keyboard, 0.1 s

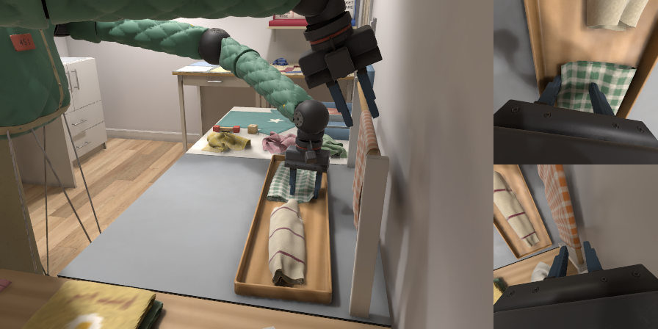R 177 164 607, 42 91 1, 89 -41 -20, 30. L 150 475 963, -4 100 0, -95 -4 32, 54. Base. Camera 494, 0 38 93, 100 1 0

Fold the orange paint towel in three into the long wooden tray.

L> d1 r1 z3
